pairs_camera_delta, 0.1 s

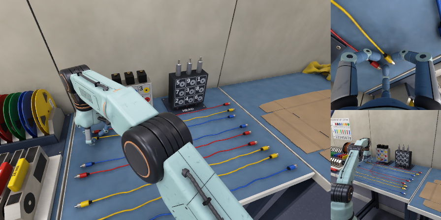R -274 108 639, -5 80 60, -79 34 -51, 27, tips 0 -22 133, 18 11 132, -19 11 133. Base. Head -18 38. Camera 488, 0 -79 -62

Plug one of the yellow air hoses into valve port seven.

position x=-3 y=+6 z=+6 rotation rx=+0.0 ry=+0.2 rz=+0.1 grip=-1 index index_x=+0 index_y=+0 index_z=+0 middle middle_x=+0 middle_y=+0 middle_z=+0
